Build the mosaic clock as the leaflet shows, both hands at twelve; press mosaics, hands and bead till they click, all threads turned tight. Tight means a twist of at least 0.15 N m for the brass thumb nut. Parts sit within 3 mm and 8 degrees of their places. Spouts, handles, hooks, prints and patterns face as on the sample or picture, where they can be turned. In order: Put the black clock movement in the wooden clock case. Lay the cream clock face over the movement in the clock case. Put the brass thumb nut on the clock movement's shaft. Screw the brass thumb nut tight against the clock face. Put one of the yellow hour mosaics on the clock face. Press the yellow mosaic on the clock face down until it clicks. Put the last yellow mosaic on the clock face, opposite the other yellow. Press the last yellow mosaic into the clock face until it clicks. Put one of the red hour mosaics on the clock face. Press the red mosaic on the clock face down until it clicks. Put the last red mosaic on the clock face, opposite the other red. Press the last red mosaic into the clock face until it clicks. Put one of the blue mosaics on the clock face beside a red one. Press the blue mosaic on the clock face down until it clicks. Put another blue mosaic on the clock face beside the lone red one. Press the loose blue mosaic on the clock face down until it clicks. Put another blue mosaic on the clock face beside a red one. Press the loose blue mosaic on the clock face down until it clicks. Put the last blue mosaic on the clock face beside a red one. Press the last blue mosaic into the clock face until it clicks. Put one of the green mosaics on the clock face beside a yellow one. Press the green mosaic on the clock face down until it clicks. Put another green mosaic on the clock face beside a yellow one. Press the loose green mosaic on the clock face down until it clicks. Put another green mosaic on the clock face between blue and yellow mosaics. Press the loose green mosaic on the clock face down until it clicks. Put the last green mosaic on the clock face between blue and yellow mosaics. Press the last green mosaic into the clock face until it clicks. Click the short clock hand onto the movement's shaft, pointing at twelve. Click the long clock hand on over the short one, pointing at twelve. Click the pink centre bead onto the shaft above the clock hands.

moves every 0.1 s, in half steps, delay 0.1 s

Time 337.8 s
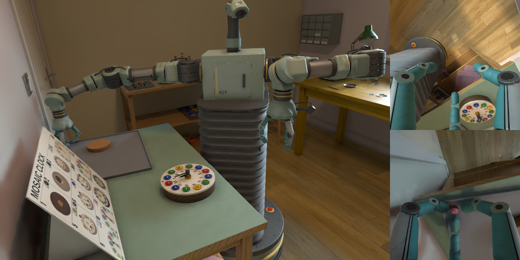C522 R340635559500600501593500464025t500480632i518510633m482510633e403560586 L573601468500600500524500403079t500548647i542476647m459476646e643542477

Rt500503501i495497500m505497500
Rt500501501i495497500
Rt500501499i495497497m505497497
hold
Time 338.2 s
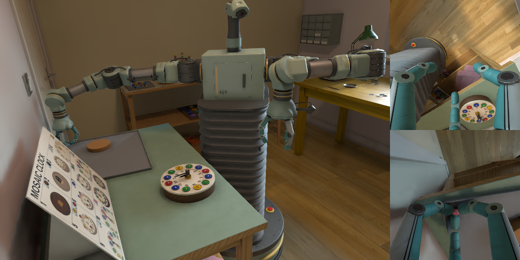C522 R340636559500600501593500463011t500488632i512507633m488507633e403560586 L573601468500600500524500403079t500548647i542476647m459476646e643542477

Rt500503499i496498497m505497497
Rt500503499
hold
hold
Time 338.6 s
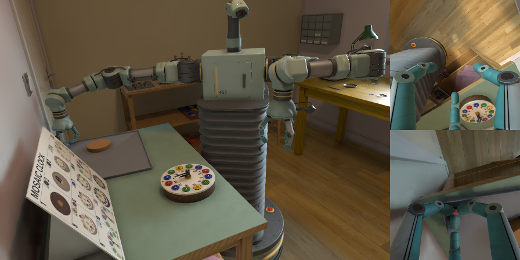C522 R340636559500600501593500463009t500488632i511506632m488506632e403560586 L573601468500600500524500403079t500548647i542476647m459476646e643542477

R504492502
R504482502
R506458500
R510434496t500503498
R531408484t500504498i496497497m504498497
